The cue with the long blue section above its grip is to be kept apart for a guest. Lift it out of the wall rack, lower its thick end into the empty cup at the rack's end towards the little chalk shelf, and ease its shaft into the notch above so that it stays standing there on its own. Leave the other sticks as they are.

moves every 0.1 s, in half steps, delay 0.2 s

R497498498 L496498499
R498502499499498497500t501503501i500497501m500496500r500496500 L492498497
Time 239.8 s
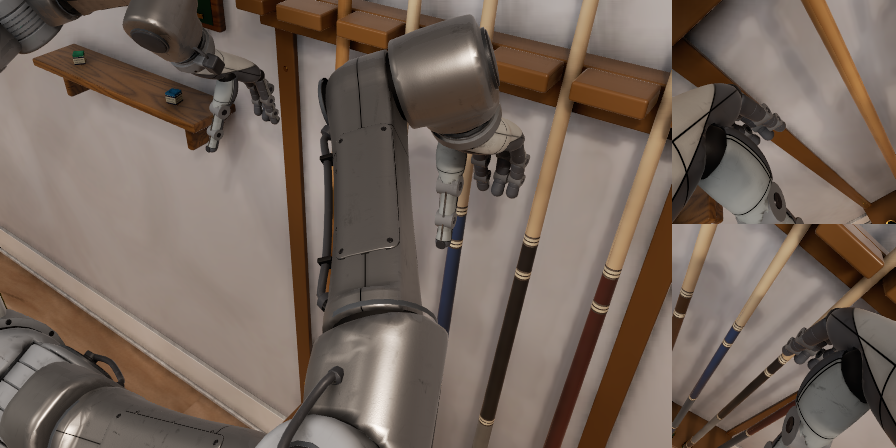C537 R535606398500600500561500579104t509490633i525612635m507613635r489613631e498590299 L463623474500600500439500421104t509510633i525388635m506387635r489387631e375585502

R500510500498496496500t501507501i500493501m500493500r500493500 L486498495
R506526502494490491500t502510500i500490500m500490500r500490500 L478498493
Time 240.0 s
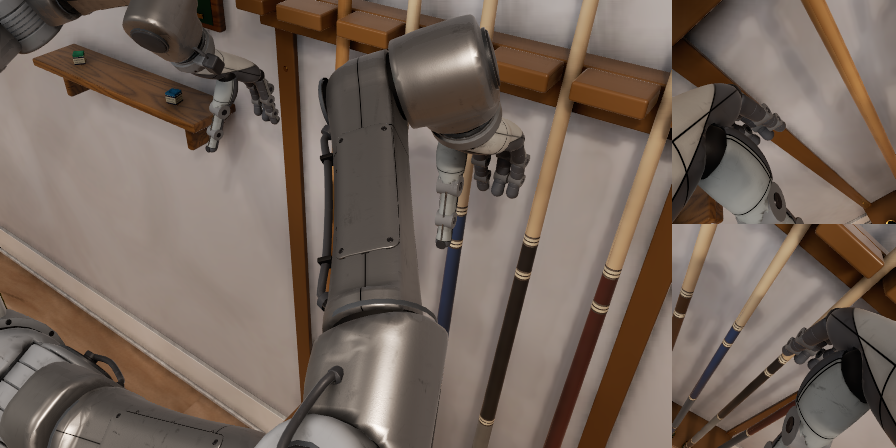C537 R535607398501600500560500580103t509491633i525611635m507611635r489611631e498590299 L462623474500600500439500421104t509510633i525388635m506387635r489387631e375585502

R513542502491484484500t502511500i500490500m500489500r500489500 L471498490
R525560502489482478500t502509499i500491499m500489500r500489500 L465498488
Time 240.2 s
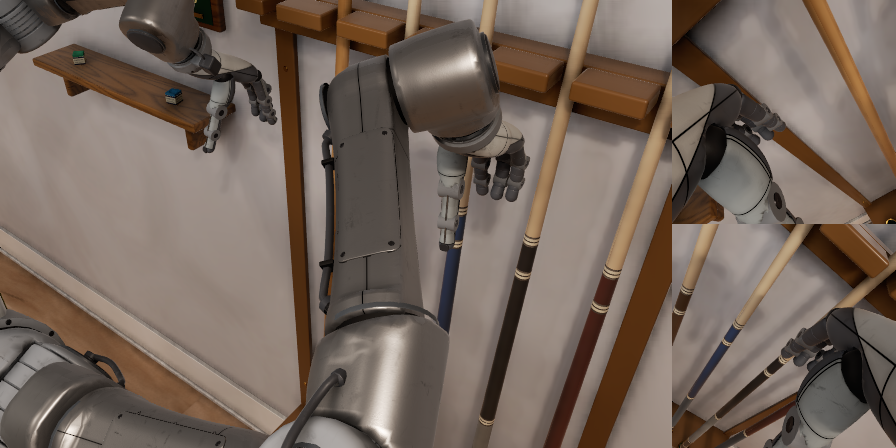C537 R536609399503600498558500581092t510497634i525605636m506606635r489606631e499591299 L461623473500600500439500421104t509510633i525388635m506387635r489387631e374584503

R536574500489480473500t501509500i500491500m500489500r500489500 L463500487
R543584498490480472500t502510500i500490500m500489500r500489500 L462498491
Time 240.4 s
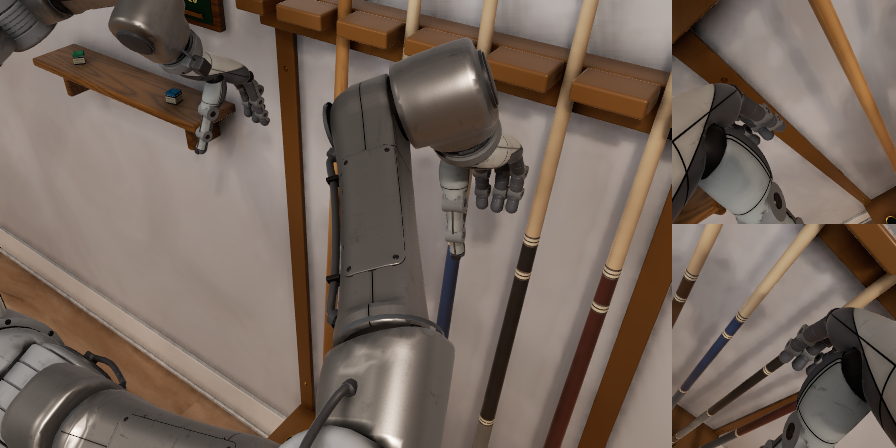C537 R540617399514599493551499586076t511505634i525597636m506597635r489597631e501596299 L456623472500600500439500421104t509510633i525388635m506387635r489387631e372584504

R547588495491480470500t501505500i500495500m500495500r500495500e525596495 L466498496
R548590494492482468500t501504500i500496500m500496500r500496500 L471498500
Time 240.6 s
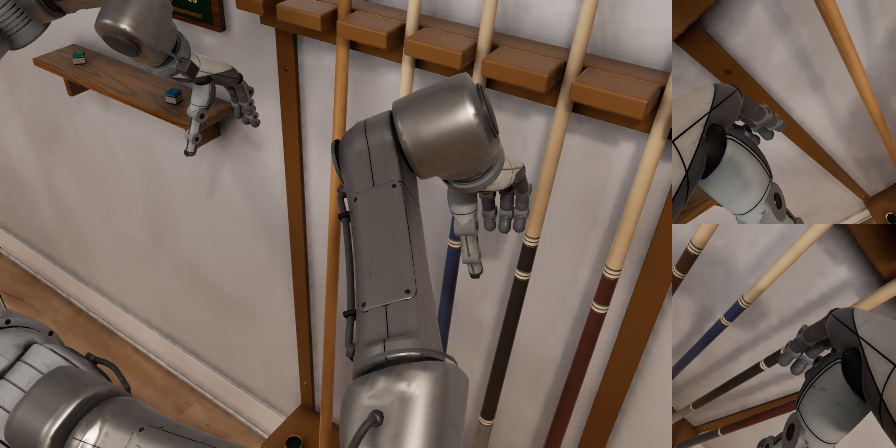C537 R545624399522597492546497589067t512509634i525593636m506592635r489592631e506608299 L453623471500600500439500421104t509510633i525388635m506387635r489387631e369584505

R544590491495484468500t500503500 L477498506
R541594489496486466500t500511500i500494500m500496500 L486498507
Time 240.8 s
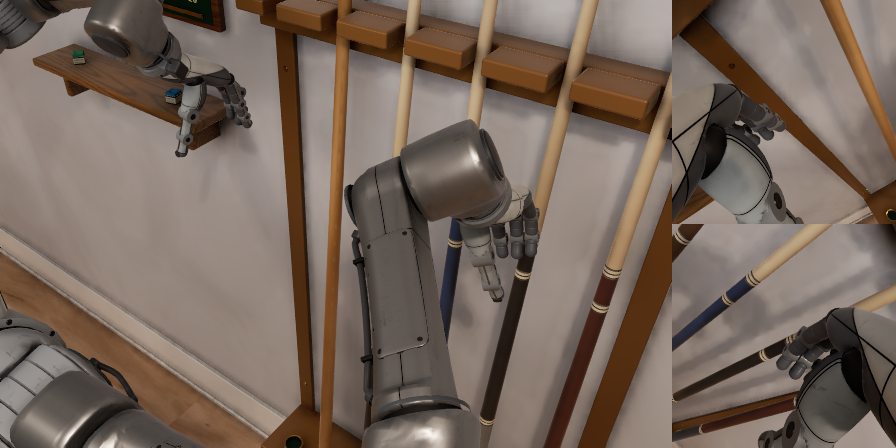C537 R551634398533594491539495592062t512512634i525590636m506590635r489590631e507617298 L451623471500600500439500421104t509510633i525388635m506387635r489387631e367584505

R537598484496486466500t500502500i500498500m500499500 L491498506
R527600485496486466500t500506500i500496500m500498500
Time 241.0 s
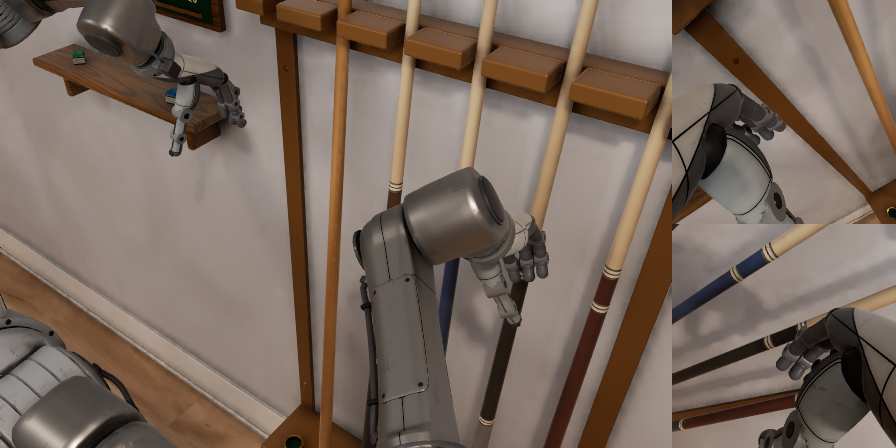C537 R556644397545589492533492594057t513515634i525588636m506588635r489588631e507628296 L449623472500600500439500421104t509510633i525388635m506387635r489387631e366584506

R518602488497484464500t499496500i500501500m500501500
R503602492496482466500
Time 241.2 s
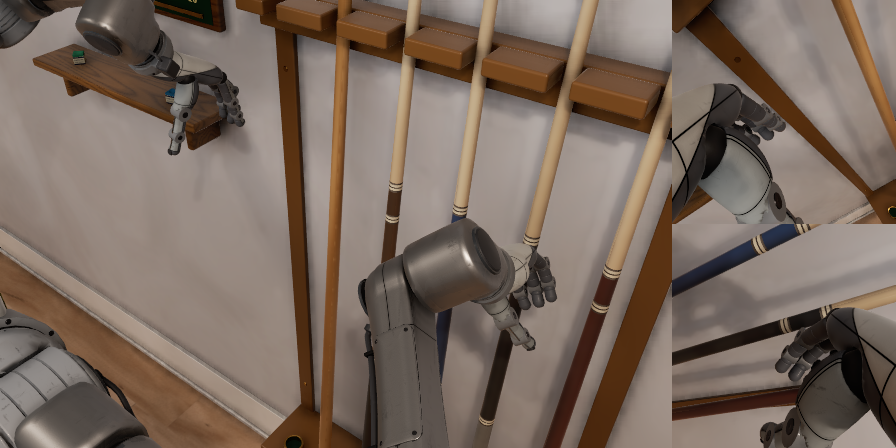C537 R561657395558581494525489596052t513518634i525586636m506587635r489588631e505639293 L449623472500600500439500421104t509510633i525388635m506387635r489387631e365584506

R488602497498480467500i500502500
R473598504497478469500
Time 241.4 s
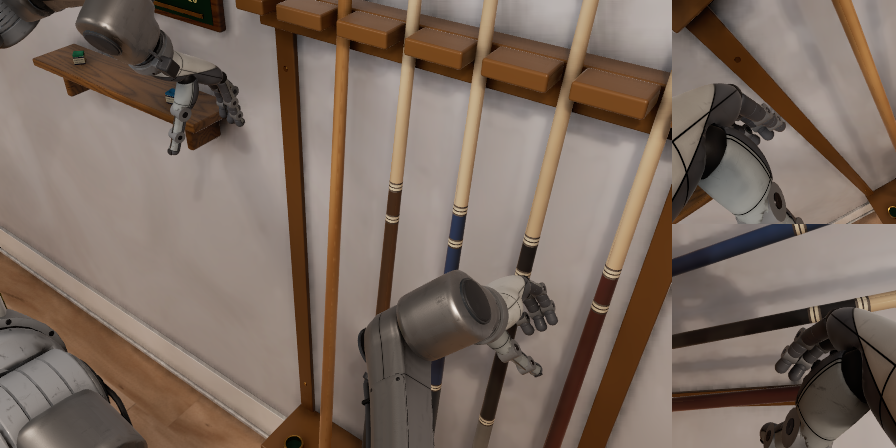C537 R562666395566575496519488597055t513516634i525586636m506587635r489588631e501650290 L449623472500600500439500421104t509510633i525388635m506387635r489387631e365584506

R462592513497478469500
R451584522496476471500
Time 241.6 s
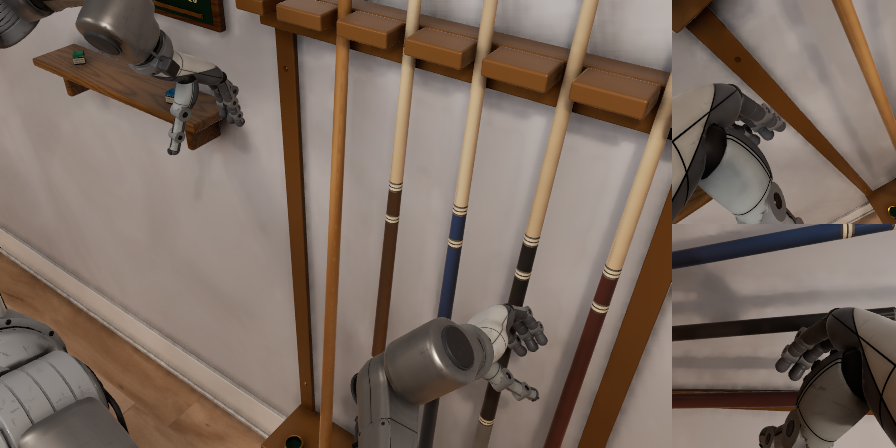C537 R560676395574567501510487599056t513515634i525587636m506588635r489588631e495661288 L449623472500600500439500421104t509510633i525388635m506387635r489387631e365584506

R443578531497476472500
R436568541497474472500
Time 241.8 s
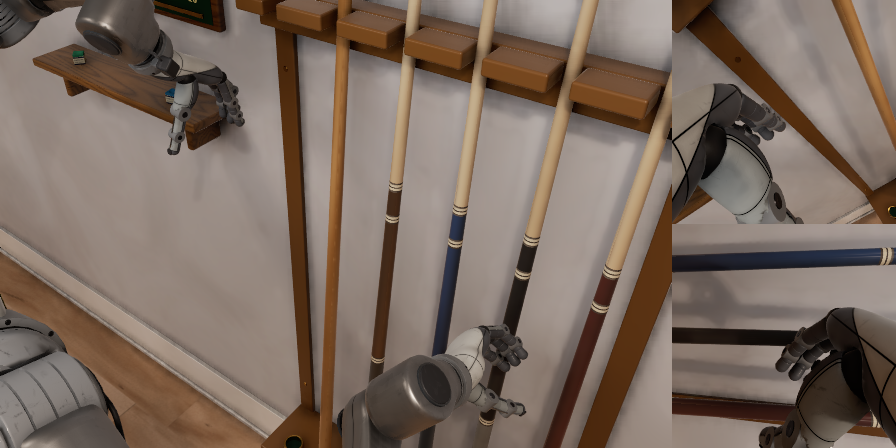C537 R555685398581559507500488599057t513515634i525587636m506588635r489588631e489671288 L449623472500600500439500421104t509510633i525388635m506387635r489387631e365584506

R430558549497474472500
R430548557497476472500
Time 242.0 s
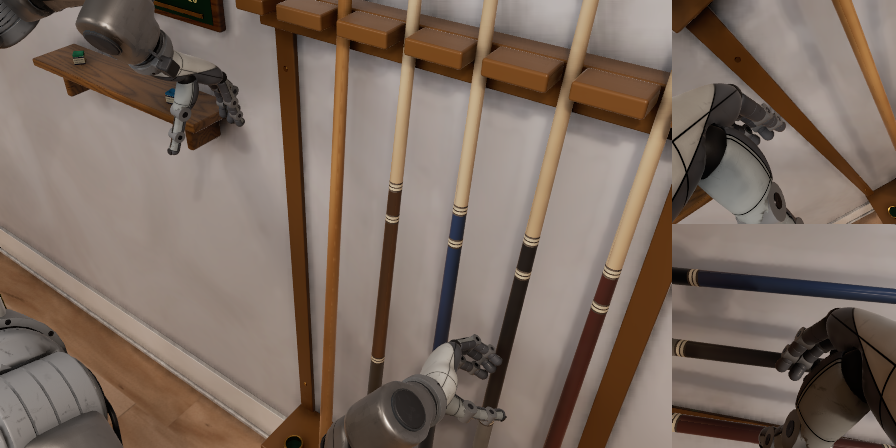C537 R549692402586550514490490599057t513514634i525587636m506588635r489588631e483681289 L449623472500600500439500421104t509510633i525388635m506387635r489387631e365584506

R432536565497476472500
R435522572497478472500
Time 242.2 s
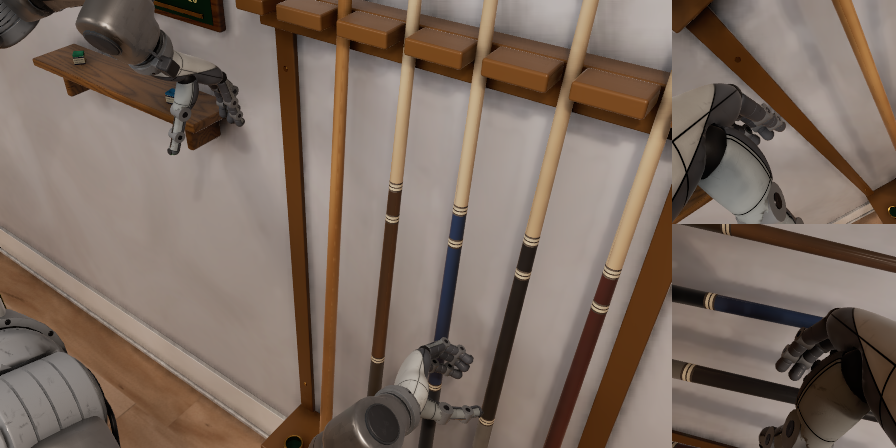C537 R541698409589541521480493598057t513514634i525587636m506588635r489588631e478689292 L449623472500600500439500421104t509510633i525388635m506387635r489387631e365584506

R441510573499480470500
R450500567499484473500
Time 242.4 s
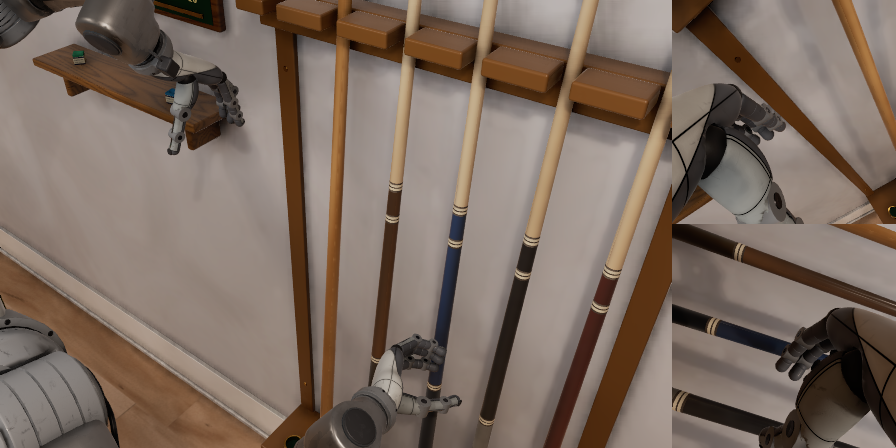C537 R534700417591531528472497596057t513514634i525587636m506588635r489588631e475696297 L449623472500600500439500421104t509510633i525388635m506387635r489387631e365584506

R462494556498488477500
R475490541500492483500
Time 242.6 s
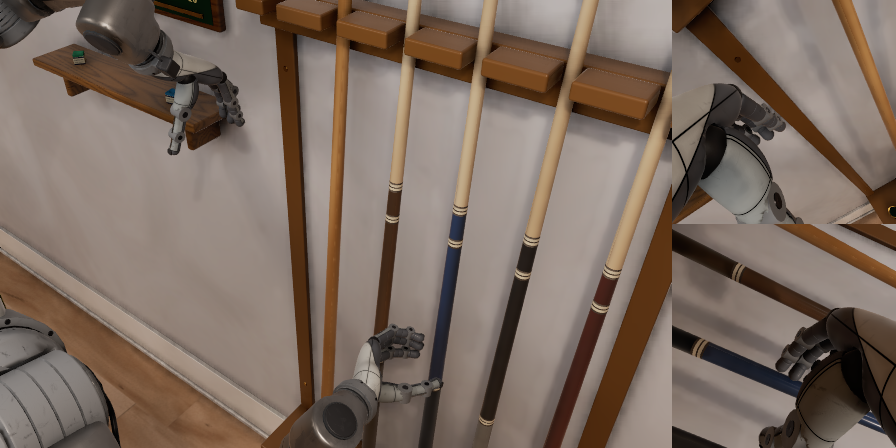C537 R529700424592522533466501594057t513514634i525587636m506588635r489588631e473701302 L449623473500600500439500421104t509510633i525388635m506387635r489387631e365584506

R484492528501494488500
R493494514
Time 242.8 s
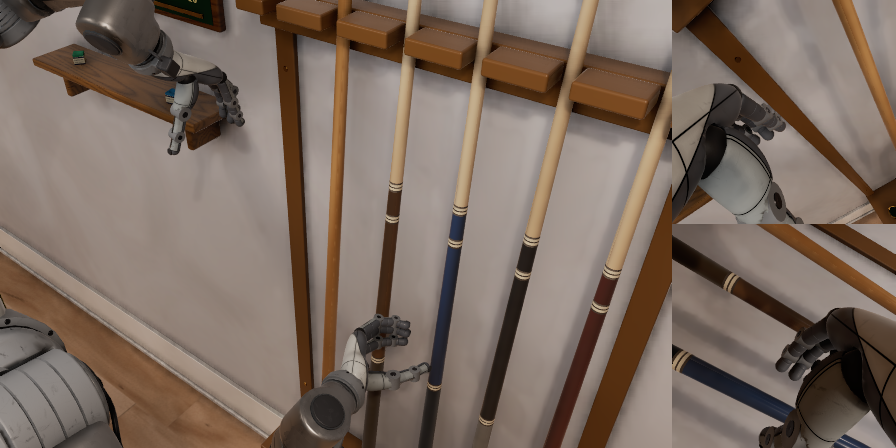C537 R526699429592515536464503593057t513514634i525587636m506588635r489588631e472704306 L449623473500600500439500421104t509510633i525388635m506387635r489387631e366584506

R497496505499498497500
hold
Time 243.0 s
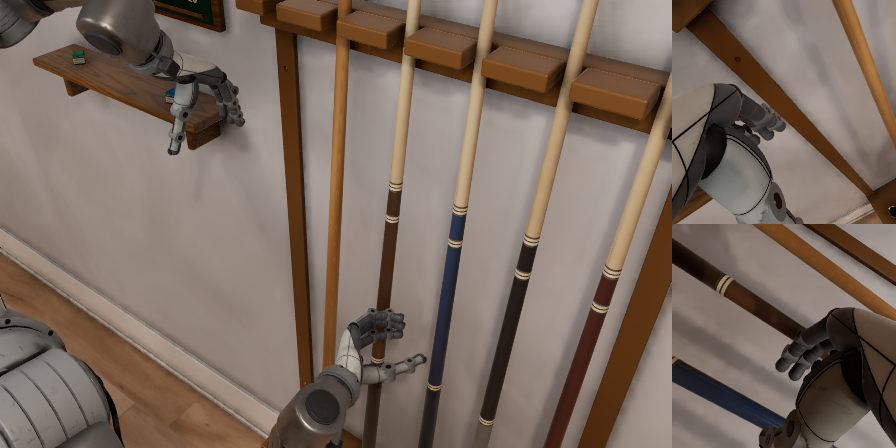C537 R526699431592513537462504593057t513514634i525587636m506588635r489588631e472704307 L449623473500600500439500421104t509510633i525388635m506387635r489387631e366584506

R498498499500500500500
hold
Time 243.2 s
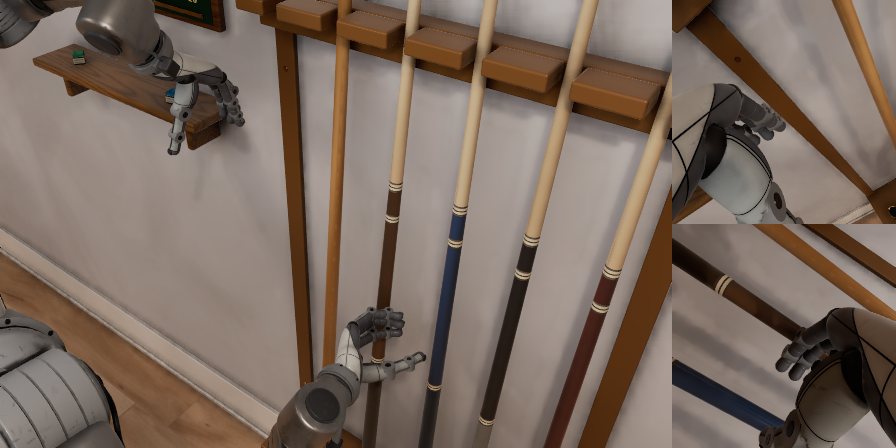C537 R526698431592513537462505592057t513514634i525587636m506588635r489588631e473704307 L449623472500600500439500421104t509510633i525388635m506387635r489387631e366584506

hold
R498496499 L496498499
R497496498 L494498498
R496496499
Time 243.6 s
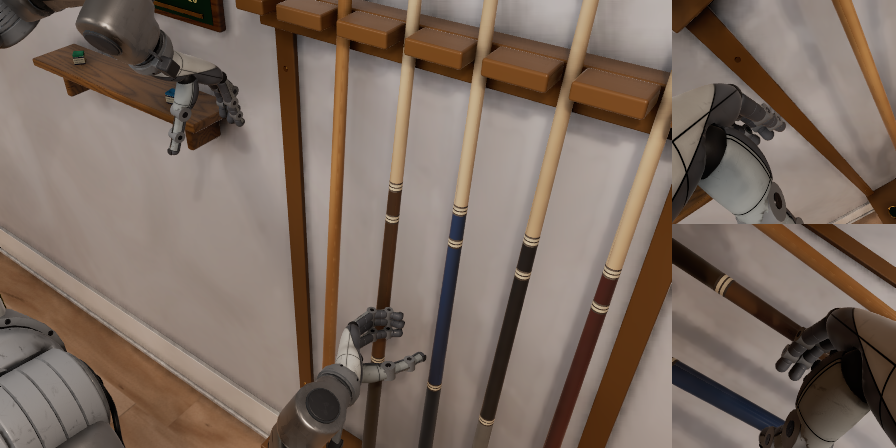C537 R526698431592513537462504592057t513514634i525587636m506588635r489588631e473704307 L449623472500600500439500421104t509510633i525388635m506387635r489387631e365584506

L496498499
hold
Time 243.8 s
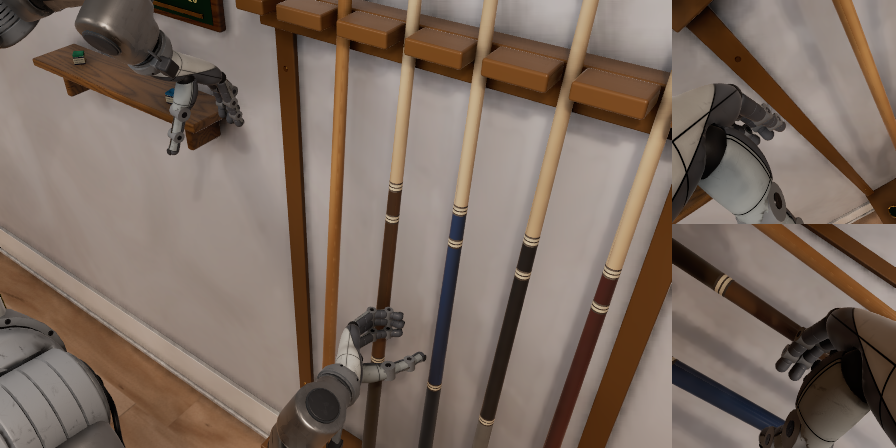C537 R525698431592513537462504592057t513514634i525587636m506588635r489588631e473704307 L448623472500600500439500421104t509510633i525388635m506387635r489387631e365584506

hold
R511500505t500502500i500498500m500498500r500498500
R527502511t501505500i500495500m500495500r500495500
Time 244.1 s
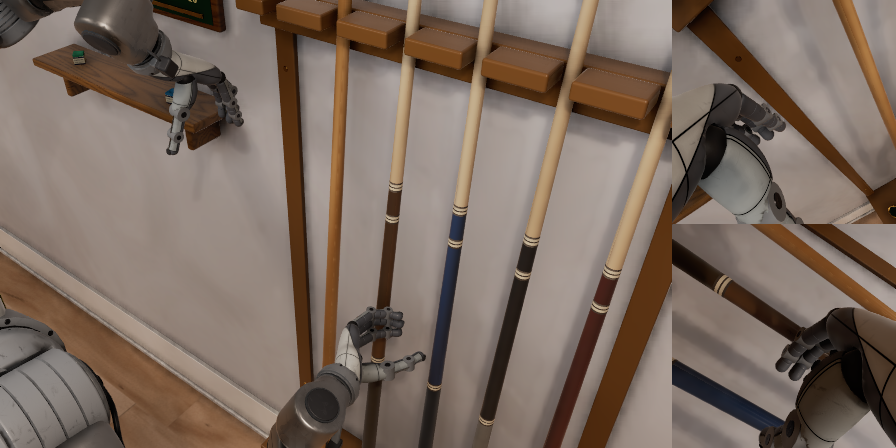C537 R525698431592513537462504592057t513514634i525587636m506588635r489588631e473704307 L448623472500600500439500421104t509510633i525388635m506387635r489387631e365584506

R539504517m500495500r500495500
R543504519t501504500i500495500m500495500r500495500
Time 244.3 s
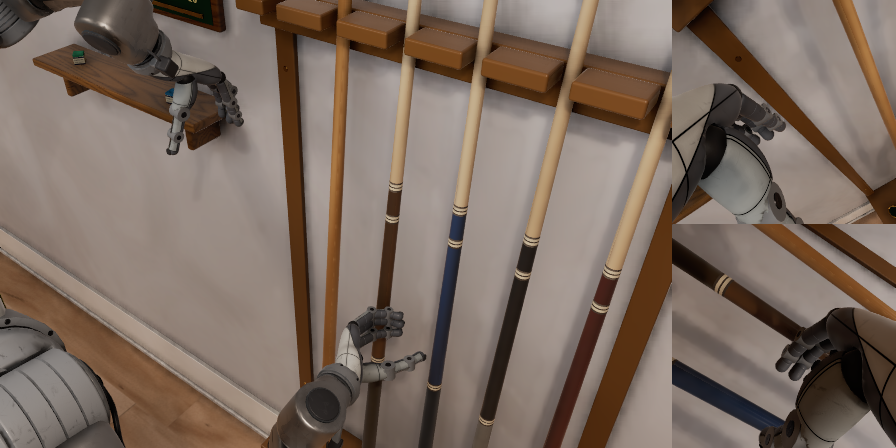C537 R527699432592513537462505593055t513515634i525587636m506587635r489587631e474704309 L448623472500600500439500421104t509510633i525388635m506387635r489387631e365584506

R541504518t501504500i500495500m500495500r500495500
R533502515i500494500m500495500r500495500 L496498499
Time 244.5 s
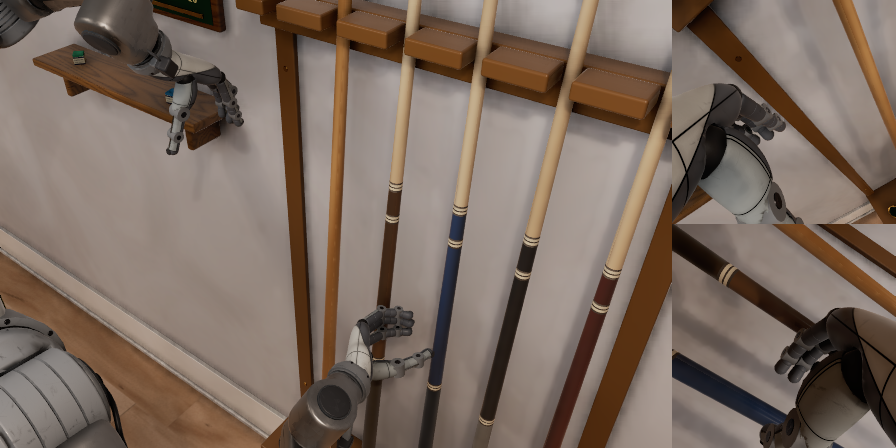C537 R532699434592513537462504593048t513519634i525583636m506583635r489584631e477704311 L448623472500600500439500421104t509510633i525388635m506387635r489387631e365584506

R522500510t501503500i500494500m500495500r500495500
R513500506t501503500i500494500m500495500r500495500
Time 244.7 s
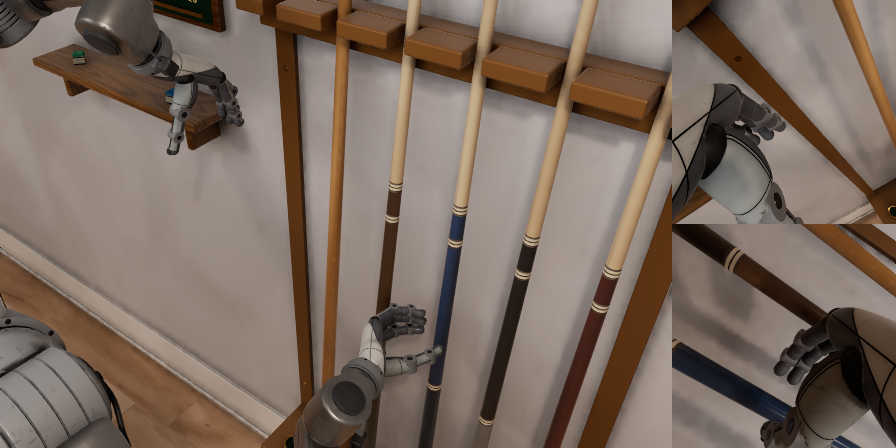C537 R537700436592513537462504593041t514521634i525579636m506579635r489580631e479703313 L448623472500600500439500421104t509510633i525388635m506387635r489387631e365584506

R506500502t501504500i500494500m500495500r500495500
R502498501i500494500m500495500r500495500
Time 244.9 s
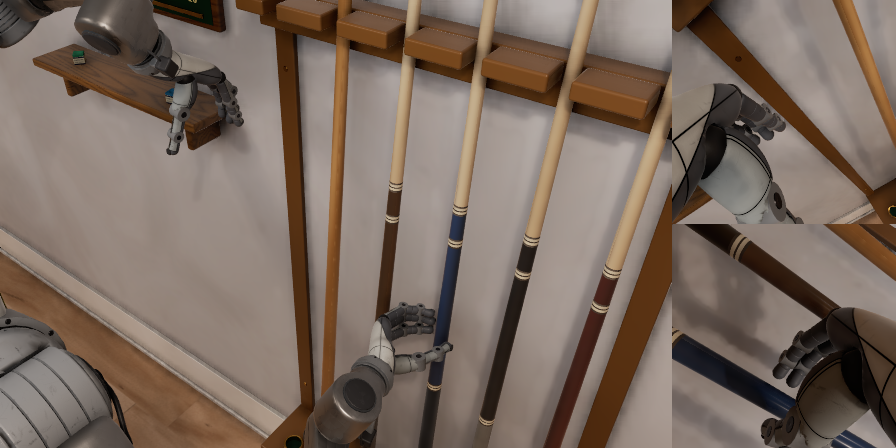C537 R539700437592513537462504593037t514523634i525575636m506576635r489577631e480703314 L448623472500600500439500421104t509510633i525388635m506387635r489387631e365584506

Rt501504500i500494500m500495500r500495500
Rt501504500i500494500m500495500r500495500
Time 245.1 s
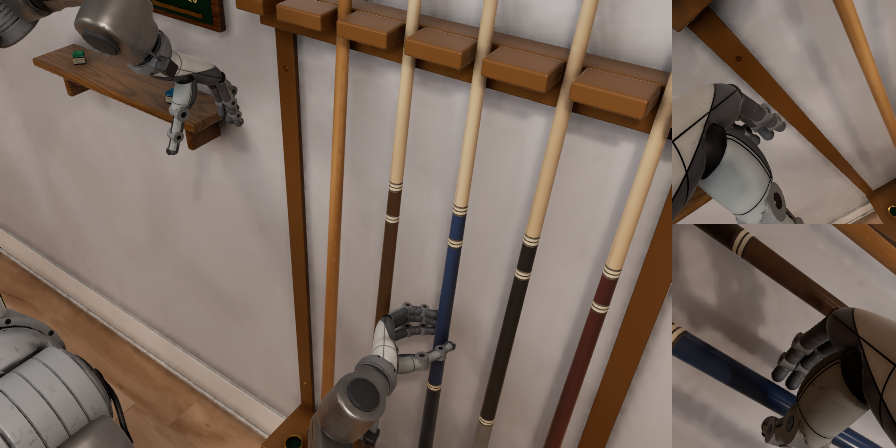C537 R540700437592513537462504593031t514525634i525571636m506573635r489574631e480703314 L448623472500600500439500421104t509510633i525388635m506387635r489387631e365584506

Ri500494500m500495500r500495500
Rt501504501i500494500m500495500r500495500
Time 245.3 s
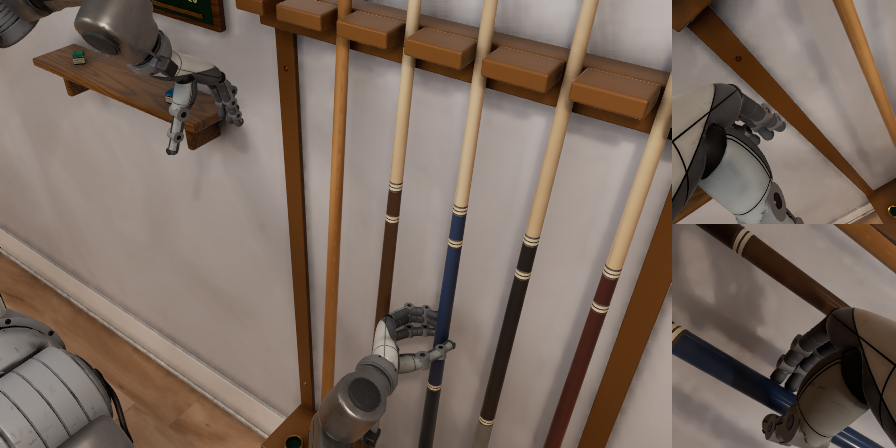C537 R540700437592513537462504593027t515527634i525569636m506571635r489571631e480703314 L448623472500600500439500421104t509510633i525388635m506387635r489387631e365584506

Rt500501501i500493500m500495500r500495500
Rt500499500i500499499m500495500r500495500
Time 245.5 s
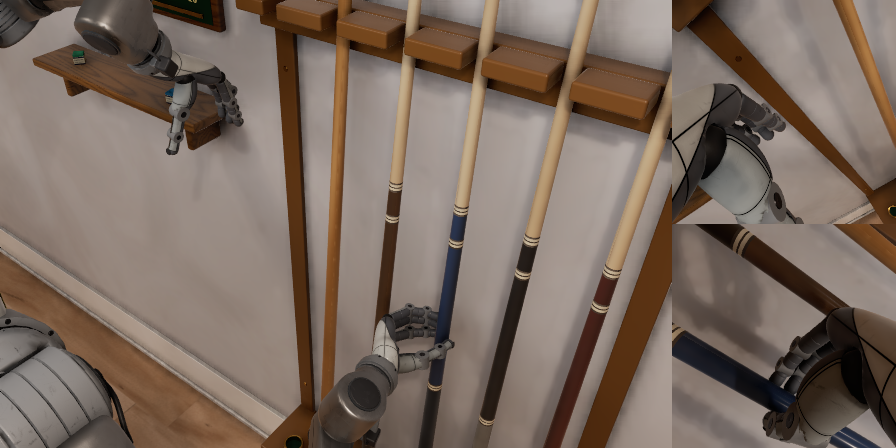C537 R540700437592513537462504592022t515528634i525565636m506567635r489567631e480703314 L448623472500600500439500421104t509510633i525388635m506387635r489387631e365584506

Rm500494500r500495500
Rm500497500r500495500
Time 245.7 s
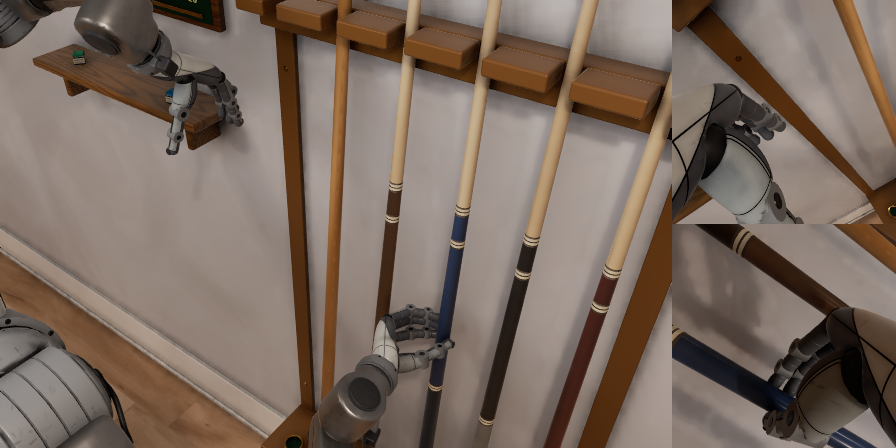C537 R540700437592513537462504593021t515527635i525564637m506564636r489564631e480703314 L448623472500600500439500421104t509510633i525388635m506387635r489387631e365584506

Rt502515497i499491498m500498498r500495499
Rt503526493i498485496m500496496
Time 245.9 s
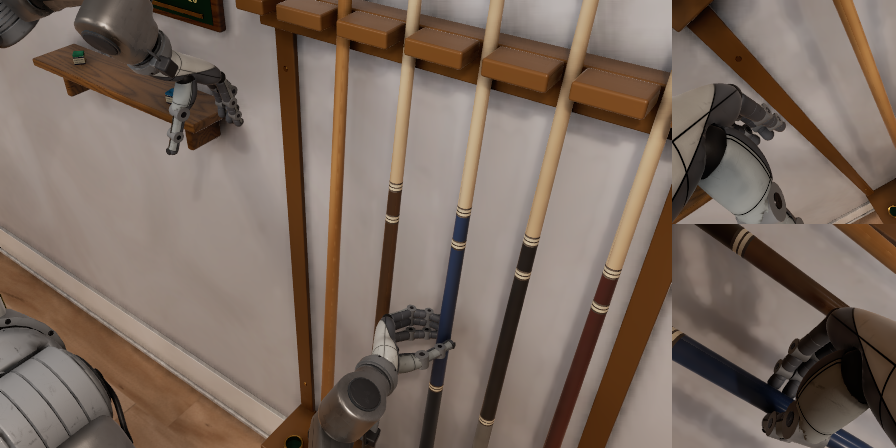C537 R540700437592513537462504592021t515526635i525564635m506563636r489563632e480703314 L448623473500600500439500421104t509510633i525388635m506387635r489387631e365584506

Rt504533490i497482494m500493496r500495498
Rt503531490
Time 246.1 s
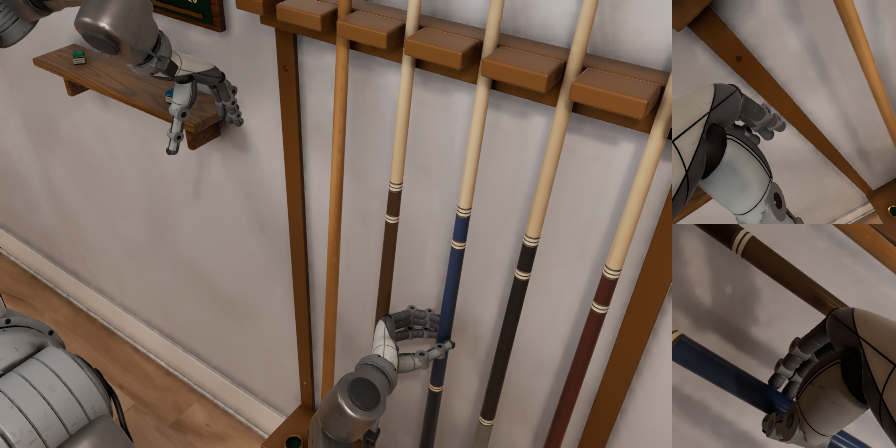C537 R540700437592513537462505592019t515527634i525562635m506563636r489562632e480703314 L448623473500600500439500421104t509510633i525388635m506387635r489387631e365584506

Rt502523493i498487495m500495498r500496498
Rt501508498i500496498m500498499r500498499
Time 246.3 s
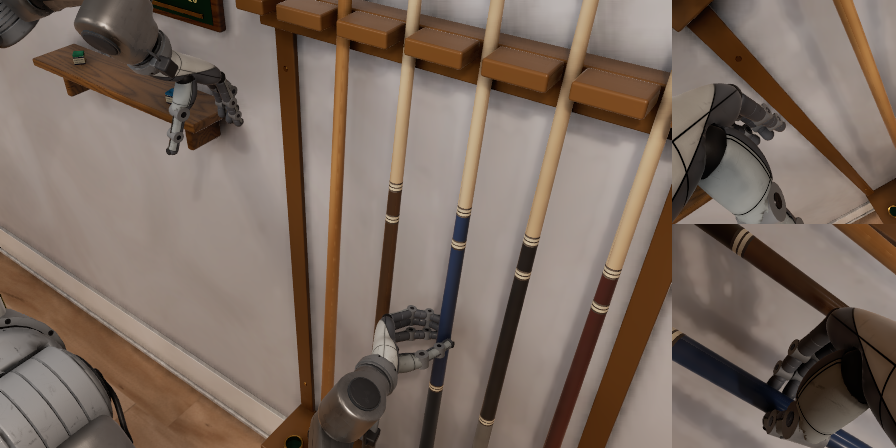C537 R540700437592513537462505592018t515528635i525563636m507563635r489562632e480703314 L448623472500600500439500421104t509510633i525388635m506387635r489387631e365584506

Rt500499500i501500500m500501500r500501500
Rt500499500i500501500
Rt500499500i500501500m500501500r500501500
Rt500499500i500501500m500501500r500501500
Rt500497500i500503500m500503500r500503500
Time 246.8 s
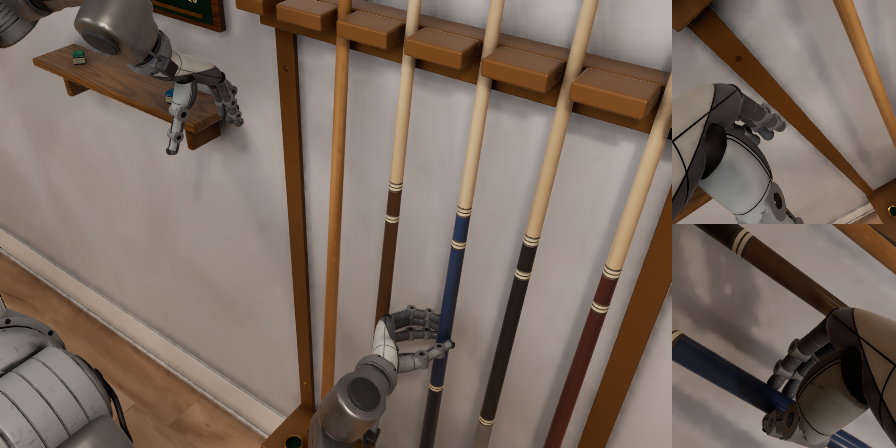C537 R540700437592513537462505592022t515526635i525564636m507565635r489564632e480703314 L448623472500600500439500421104t509510633i525388635m506387635r489387631e365584506

Rt499494500i500509500m500509500r500508500
Rt499494499i499513499m500511500r500512499
Rt500498499i500510499
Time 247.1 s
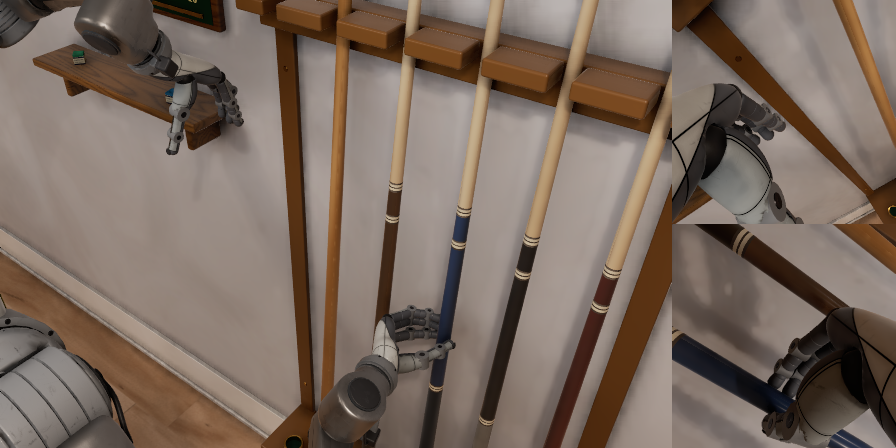C537 R540700437592513537462505593025t514525635i525566636m507566635r489565632e480703314 L448623472500600500439500421104t509510633i525388635m506387635r489387631e365584506

Rt500501500i500505500r500507499
Rt500503500r500503500
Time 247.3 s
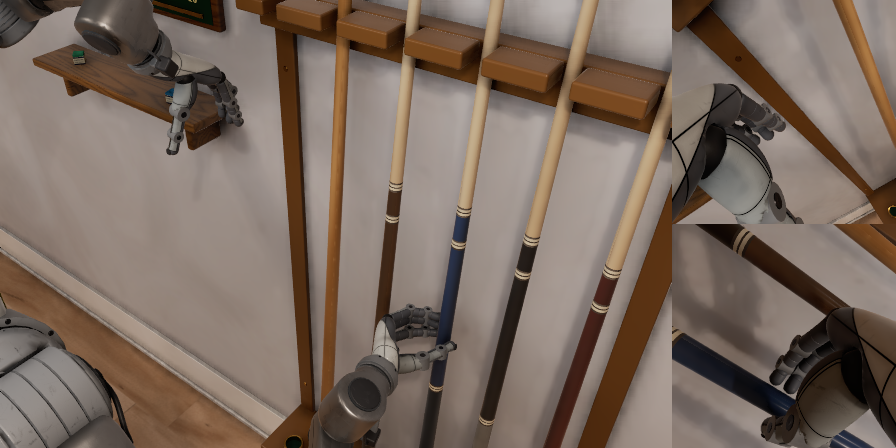C537 R540700437592513537462504593037t514521634i525574635m507574635r489573632e480703314 L448623472500600500439500421104t509510633i525388635m506387635r489387631e365584506

Rt500503500
hold
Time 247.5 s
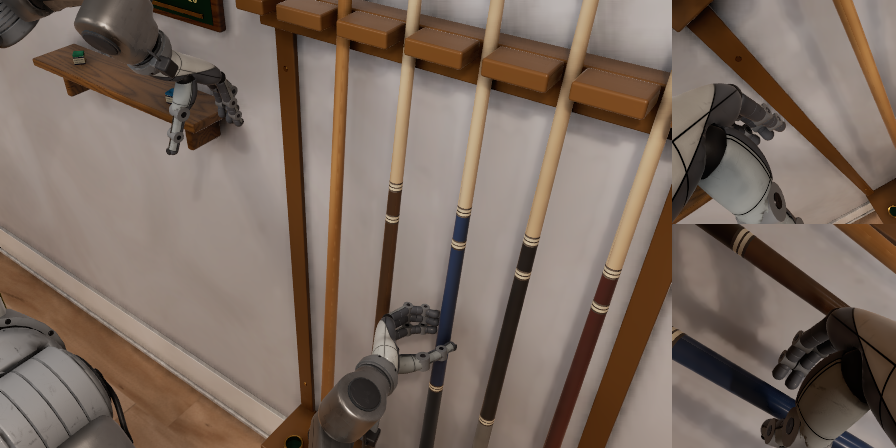C537 R540700437592513537462504593038t514522634i525577635m507576635r489577631e480703314 L448623472500600500439500421104t509510633i525388635m506387635r489387631e365584506

hold
R498498499t500501500
R501498498
R503498499
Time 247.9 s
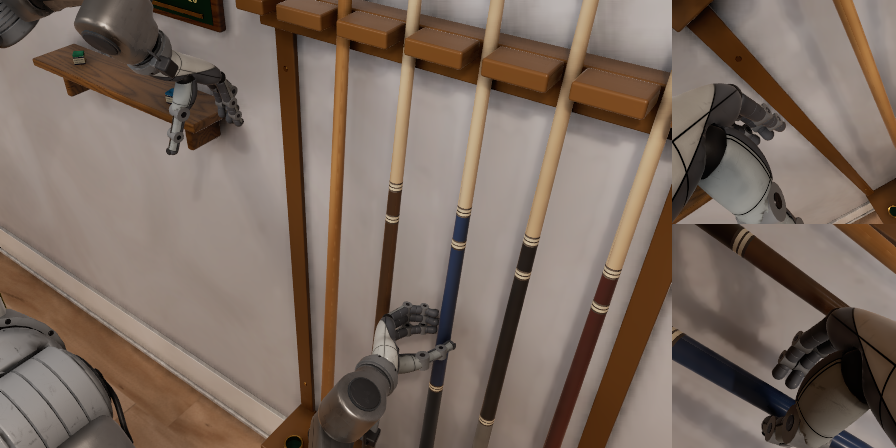C537 R540701437592513537462504592036t514524634i525577636m507576635r489578631e480703314 L448623472500600500439500421104t509510633i525388635m506387635r489387631e365584506

R503498499
hold
